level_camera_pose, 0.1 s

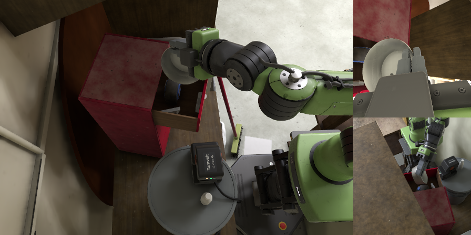R -10 472 392, -56 53 64, -7 -80 60, 7. Camera 1063, -2 91 40, 100 2 0
R498618348444553564493420560007

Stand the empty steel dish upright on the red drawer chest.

R496618350444560558499430572000
